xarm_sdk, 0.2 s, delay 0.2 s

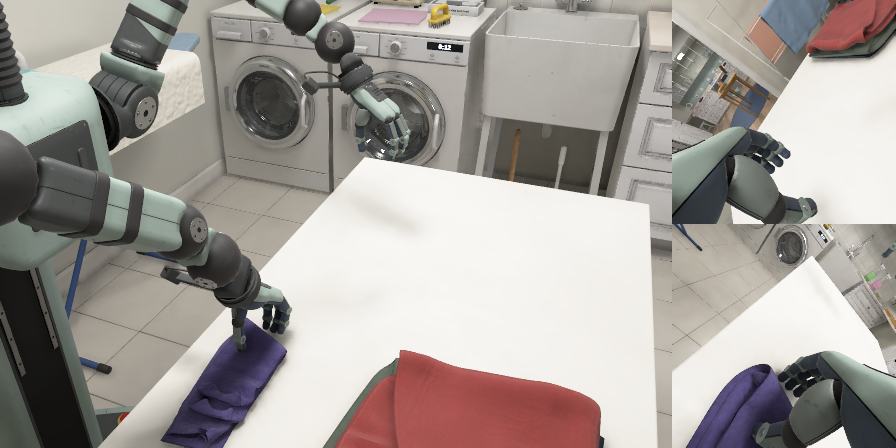R 430 19 23, -2 -10 -99, 18 98 -10, 51, tips 12 8 104, 18 71 105, 3 72 105, -11 72 102. L 497 371 195, 0 1 -100, -99 16 0, 49, tips 12 -8 105, 18 -70 106, 3 -70 105, -11 -71 102. Base. Camera 825 -594 640, -34 79 -51, 92 39 -1
right.set_servo_cartesian([429.7, 19.2, 22.9, -174.1, -0.4, 169.6])
right.set_gripper_position(539)
right.move_thumb(12.4, 7.7, 104.0)
right.move_index(17.8, 71.1, 105.3)
right.move_middle(2.9, 71.6, 105.0)
right.move_ring(-10.7, 71.6, 102.0)
left.set_servo_cartesian([496.9, 370.6, 195.3, 180.0, 0.4, -99.3])
left.set_gripper_position(522)
left.move_thumb(12.5, -8.3, 104.6)
left.move_index(17.7, -70.4, 105.5)
left.move_middle(3.0, -70.4, 105.4)
left.move_ring(-10.7, -70.8, 102.1)
base.move(0.0, 0.0, 0.0)

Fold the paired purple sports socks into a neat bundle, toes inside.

right.set_servo_cartesian([429.9, 19.3, 15.1, -174.1, -0.3, 169.7])
right.set_gripper_position(537)
right.move_thumb(12.4, 7.5, 104.0)
right.move_index(17.8, 71.3, 105.3)
right.move_middle(3.0, 71.8, 105.0)
right.move_ring(-10.7, 70.9, 102.0)
left.set_servo_cartesian([496.9, 370.8, 195.3, 180.0, 0.4, -99.3])
left.set_gripper_position(524)
left.move_thumb(12.6, -8.1, 104.5)
left.move_index(17.7, -70.2, 105.5)
left.move_middle(3.0, -70.6, 105.4)
left.move_ring(-10.7, -70.6, 102.1)
base.move(0.1, 0.2, 0.0)
